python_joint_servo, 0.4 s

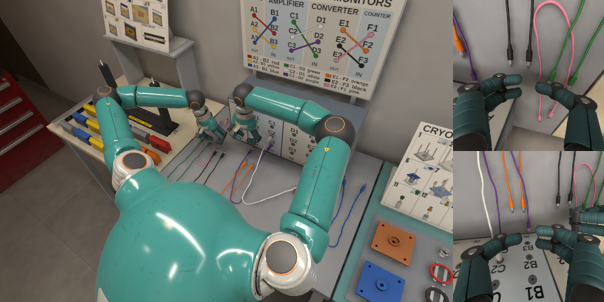R joints 130 28 -83 86 99 -79 -5, 479 117 132, 10 11 -99, -2 99 11, 18, tips 0 -18 130, 12 17 130, -12 18 131. L joints 99 90 -75 120 91 -68 -28, 479 267 51, 15 -12 -98, -13 98 -14, 19, tips 0 19 130, 12 -17 131, -12 -17 131. Torso joints 375. Base. Camera -114 -290 868, 51 44 -74, 56 -82 -10
right.servo_j([2.277, 0.488, -1.441, 1.499, 1.733, -1.376, -0.090])
right.gripper.move(0.018)
right.move_thumb(0.000, -0.018, 0.130)
right.move_index(0.012, 0.017, 0.130)
right.move_middle(-0.012, 0.018, 0.131)
left.servo_j([1.726, 1.574, -1.312, 2.096, 1.591, -1.183, -0.488])
left.gripper.move(0.019)
left.move_thumb(0.000, 0.019, 0.130)
left.move_index(0.012, -0.017, 0.131)
left.move_middle(-0.012, -0.017, 0.131)
torso.move(0.375)
base.move(0.000, 0.000, 0.000)

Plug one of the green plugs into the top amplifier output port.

right.servo_j([2.277, 0.489, -1.440, 1.500, 1.733, -1.377, -0.090])
right.move_thumb(0.000, -0.018, 0.129)
right.move_middle(-0.012, 0.018, 0.130)
left.move_thumb(0.000, 0.018, 0.130)
base.move(0.000, 0.050, 0.003)
